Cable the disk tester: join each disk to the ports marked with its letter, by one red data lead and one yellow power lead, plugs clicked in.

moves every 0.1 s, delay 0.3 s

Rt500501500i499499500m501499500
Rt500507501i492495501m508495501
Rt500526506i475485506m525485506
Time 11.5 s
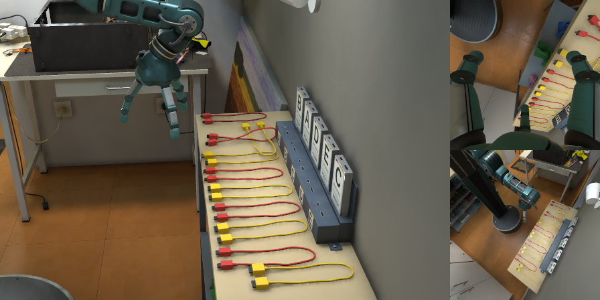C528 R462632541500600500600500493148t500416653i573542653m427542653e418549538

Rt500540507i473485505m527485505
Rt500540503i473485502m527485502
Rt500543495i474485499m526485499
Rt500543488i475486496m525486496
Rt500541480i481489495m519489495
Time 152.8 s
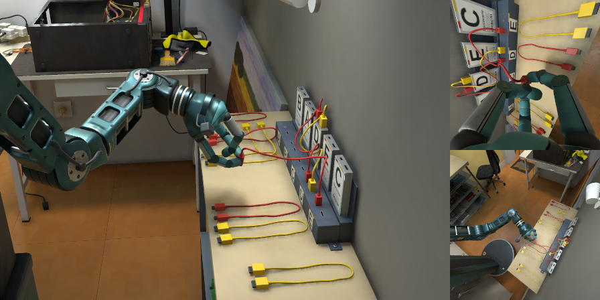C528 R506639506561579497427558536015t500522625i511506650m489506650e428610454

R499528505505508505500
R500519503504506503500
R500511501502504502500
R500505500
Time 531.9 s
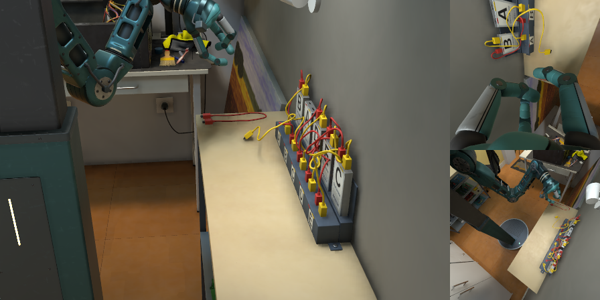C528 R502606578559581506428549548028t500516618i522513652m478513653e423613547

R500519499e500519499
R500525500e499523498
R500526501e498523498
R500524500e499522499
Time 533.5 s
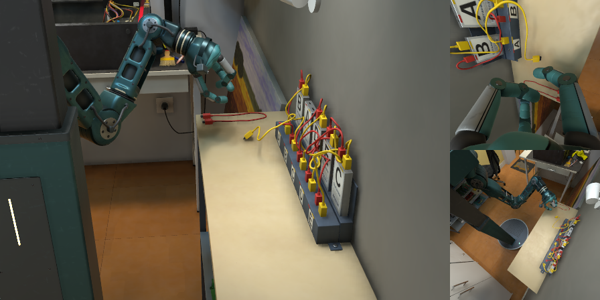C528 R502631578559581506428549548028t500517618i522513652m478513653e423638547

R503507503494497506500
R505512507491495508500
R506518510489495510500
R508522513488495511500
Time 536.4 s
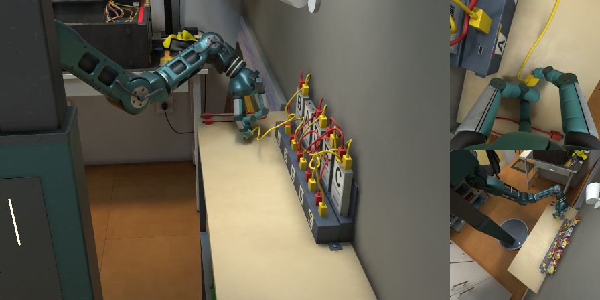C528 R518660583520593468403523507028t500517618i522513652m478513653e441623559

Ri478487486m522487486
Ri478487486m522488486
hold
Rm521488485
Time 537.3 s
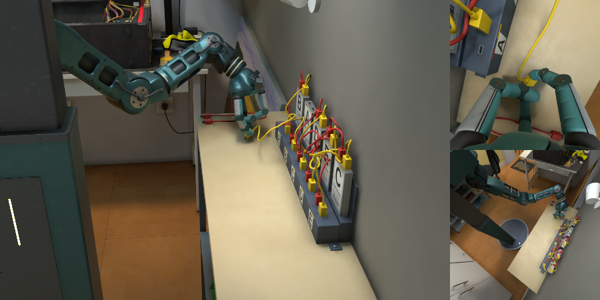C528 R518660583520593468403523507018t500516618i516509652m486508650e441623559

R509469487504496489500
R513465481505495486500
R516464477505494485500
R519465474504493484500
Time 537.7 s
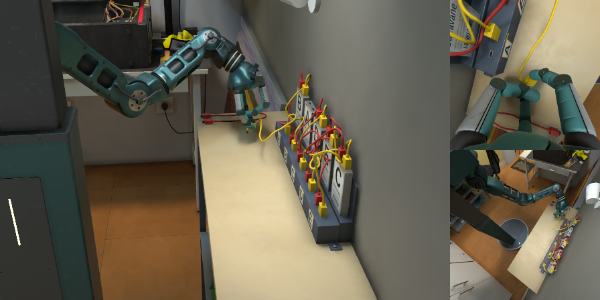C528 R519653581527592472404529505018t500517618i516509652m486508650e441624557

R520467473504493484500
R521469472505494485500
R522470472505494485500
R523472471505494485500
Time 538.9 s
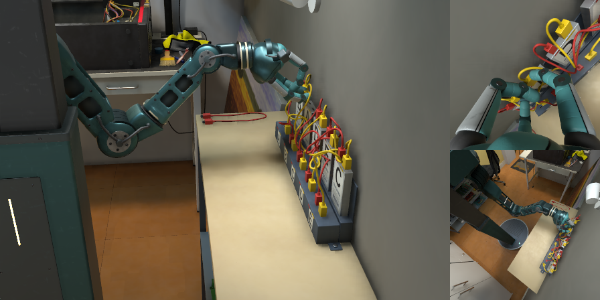C528 R546619550582557504443582496018t500516618i516509652m486508650e437636531

hold
R500500500
hold
hold
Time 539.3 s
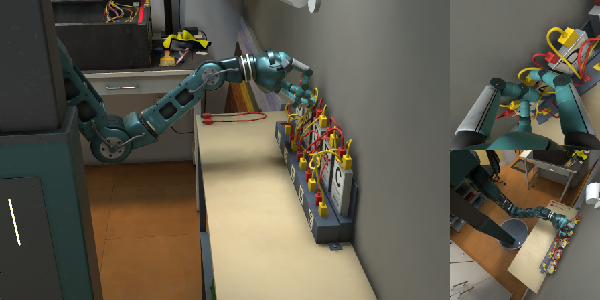C528 R549620548586550507450587496018t500517618i516509652m486508650e434638528

R500500501496500500500
R500500502491500501500
R500500503489501501500
R500501502490501501500
R500502501494501501500
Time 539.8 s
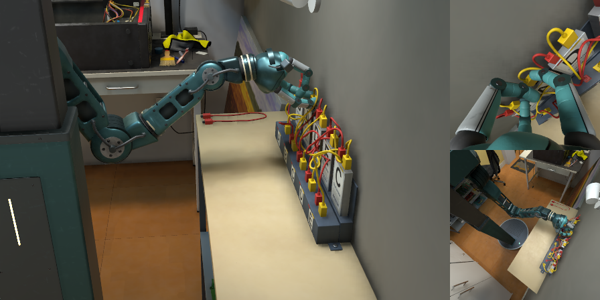C528 R549620548586550506450587494018t500516618i516509652m486508650e434638528

R501503501
R501503501502500501500
R501503501505499501500
R500503499510500501500
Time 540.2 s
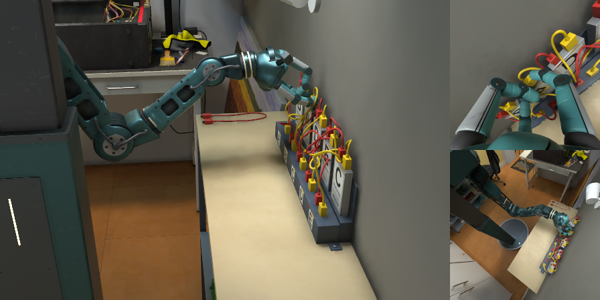C528 R549621548586552499449584483018t500516618i516509652m486508650e435637530

R501504497513500501500
R501505498
R501506499502500501500
R501508500498500501500
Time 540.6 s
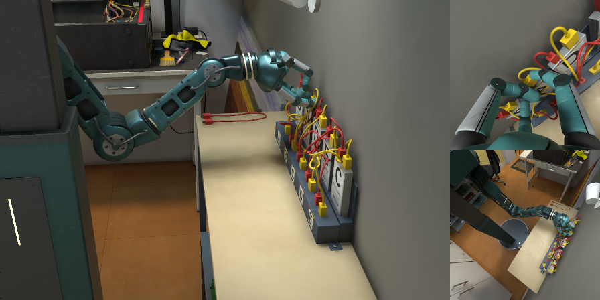C528 R549621549585552502448585489018t500517618i516509652m486508650e435637529

R502510500497500501500
R503512500
R504513500
R504513500
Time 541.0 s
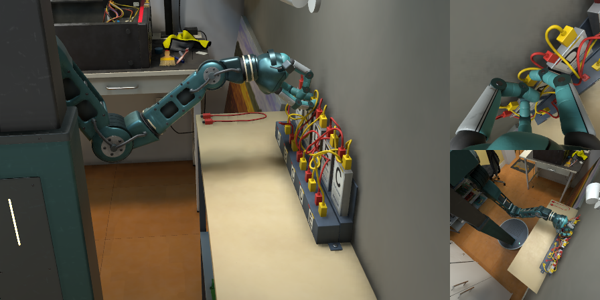C528 R549622548585552506448585494017t500516618i516509651m486508650e435638528

R503514500
R501513500
R499513499
hold
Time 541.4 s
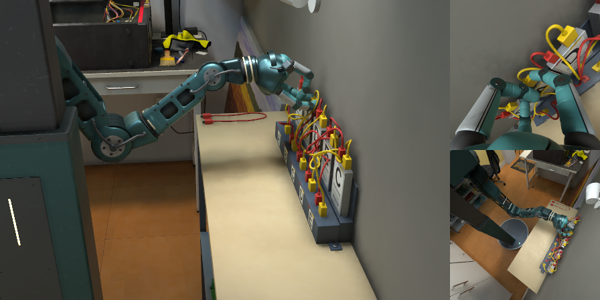C528 R550622548586552505449586493017t500517618i515509651m485508650e435638529

R502513500
R504513500
R506513500
R506513500
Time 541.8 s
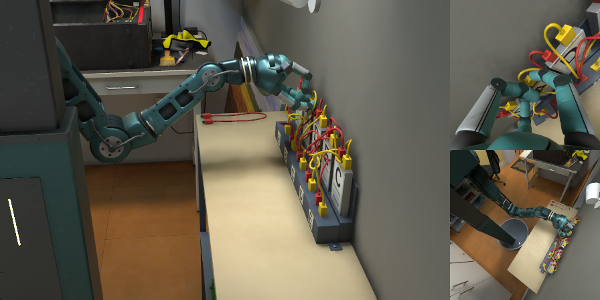C528 R549623548586551505449586493017t500516618i515509651m485508650e434638528

hold
R503513500
R501510500
R501508500
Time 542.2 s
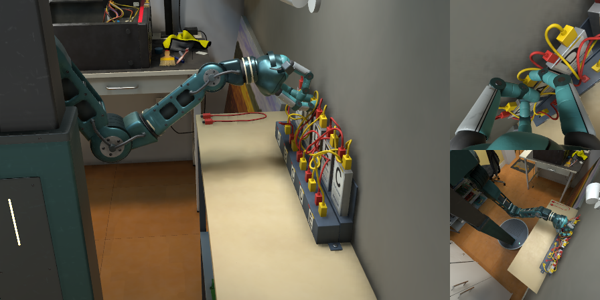C528 R550623548586551505449586493017t500516618i515509651m485508650e435638528

R501505500
R501502500
R501501500
R501500500
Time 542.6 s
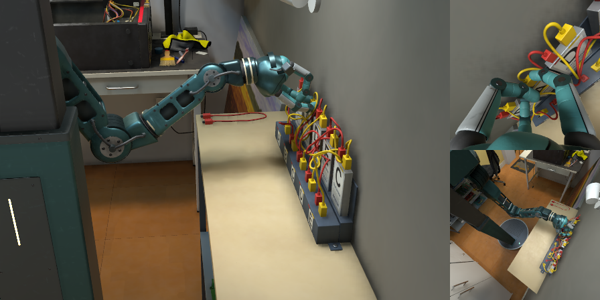C528 R549623548585552505448585493017t500516618i515509651m485508650e435638528

hold
hold
Ri496498497m503498497
Ri510506500m488507499
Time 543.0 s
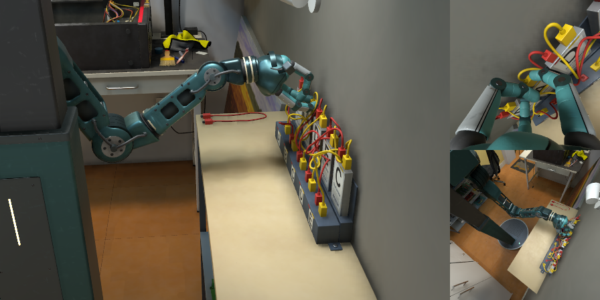C528 R549623548585553505447585493017t500516618i515509651m485508650e435638528

Ri512507499m489506497
Ri513507499m489506497
Ri504502501m498501502
Ri497498502m503498504
Ri494497502m506497504
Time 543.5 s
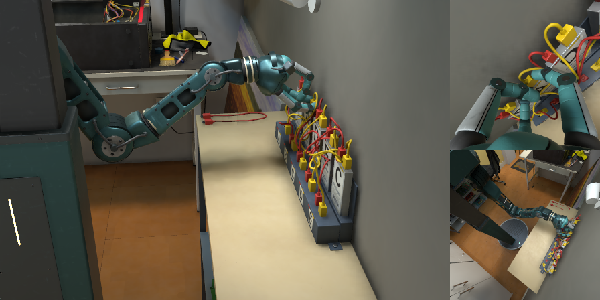C528 R550623548585553505447585493028t500517618i521512650m478513648e435638529

hold
Rm502499501
Ri499499501m501499501
hold
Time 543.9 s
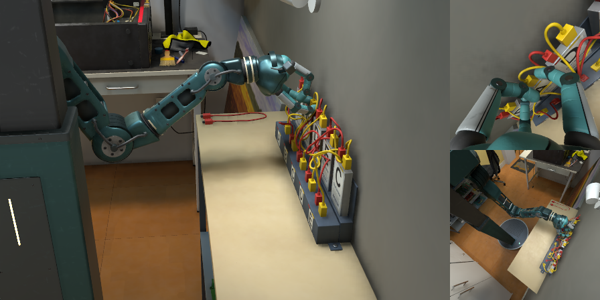C528 R550623548585553505447585493030t500516618i523513652m477513651e435638529

hold
R495499500
R489499501
R479500504503500503500
R471502507505500508500
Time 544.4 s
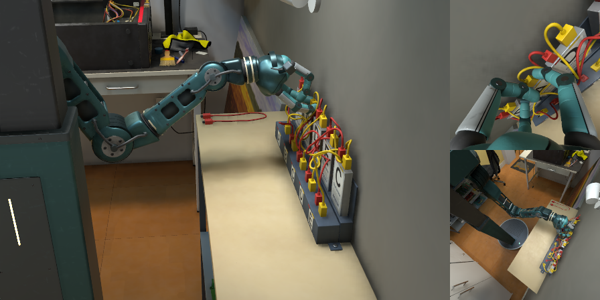C528 R550623548585553505447585493026t500516618i521512653m480512652e435638528

R466505511506499513500
R466508514506499517500
R467510517504499519500
R468510520502499520500
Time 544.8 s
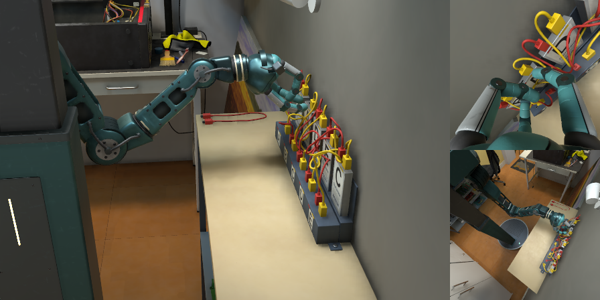C528 R543623549583556506445583495026t500516618i520512653m480512652e431640528

R468511522499498520500
R469513524498498520500
R471513525497498520500
R473514526496498520500
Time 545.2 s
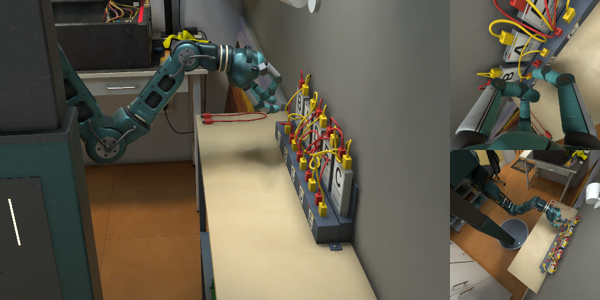C528 R527628557565575512424565500026t500516618i520512653m480512652e430639531

R474514528495498520500
R474514530496498520500
R476514531496497520500
R478515532496497520500
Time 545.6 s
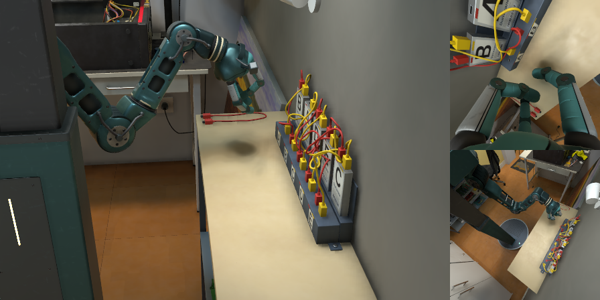C528 R514634567541591511409541496026t500517618i520512653m480512652e434636538

R479515533496498519500
R481516535496498519500
R483517536496498519500
R485518537496497519500
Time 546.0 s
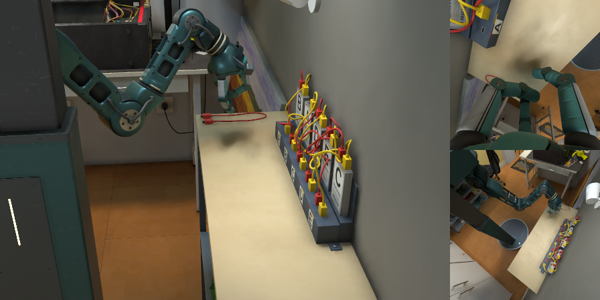C528 R503640580513599506401513490026t500516618i520512653m480512652e439630548

R488519535496497519500
R491520532496498519500
R495521525496498519500
R498520517496498518500
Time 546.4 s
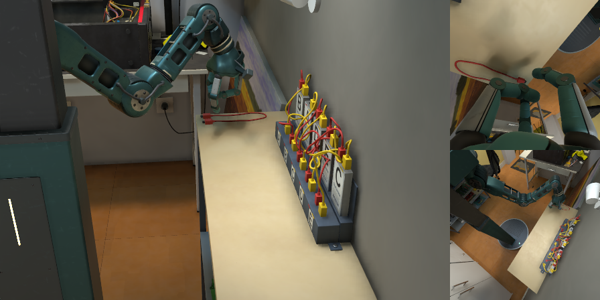C528 R495648595485599499402485487026t500516618i520512653m480512652e444622557

R500516509497499513500
R500511503499499508500
R500506500
R500502499500500501500
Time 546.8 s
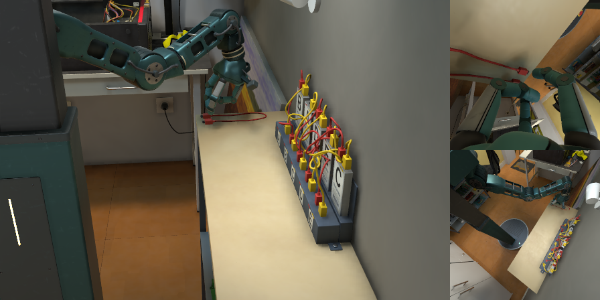C528 R492656606458590492411457486026t500516618i520512653m480512652e452608565

hold
hold
Ri498499500m502499500
hold
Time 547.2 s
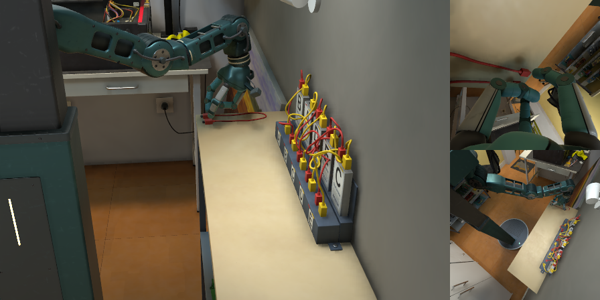C528 R492659607451587491414450486026t500516618i520512653m480512652e455603567

hold
hold
hold
hold
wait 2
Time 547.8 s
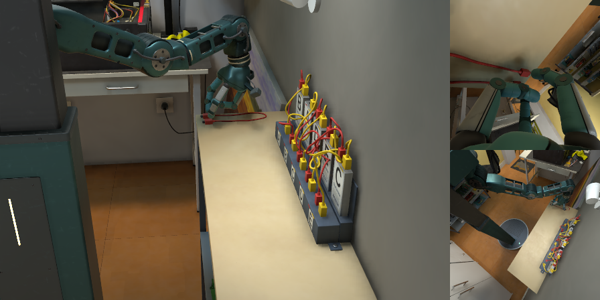C528 R492659607451587491414450486023t500516618i519511653m481511652e455603567

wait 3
R500506500500501499500
R500512501501502499500
R500514500
R500511500
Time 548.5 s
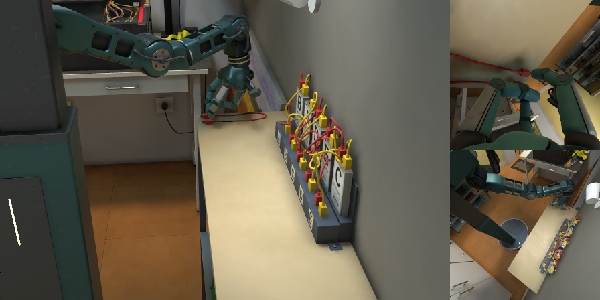C528 R492659607451587491414450486023t500516618i519511653m482511652e455603567

R500507500
R500504500
R500502500
hold
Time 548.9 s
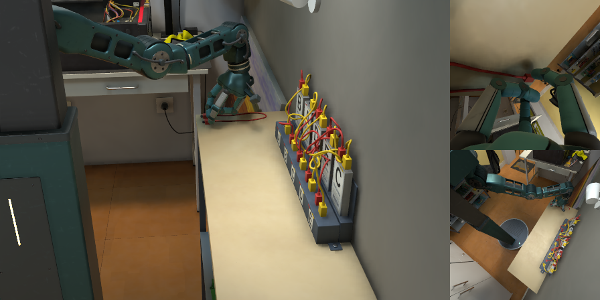C528 R492664607452587492414451487023t500516618i519511653m482511652e454604566

hold
hold
Ri491495500m509495500
Ri478487487m521488488
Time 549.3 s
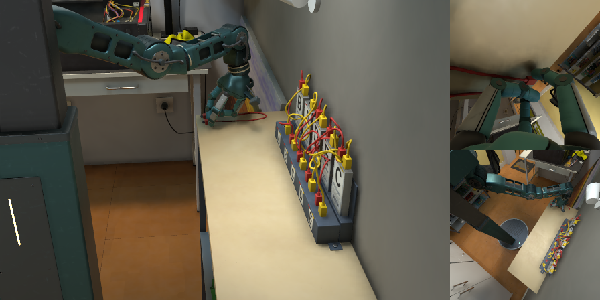C528 R492665607452587492414451487023t500516618i519511653m482511652e454604566

Ri478487486m522487486
Ri478487485m522488485
Ri479488485m521488485
Rm521488485
hold
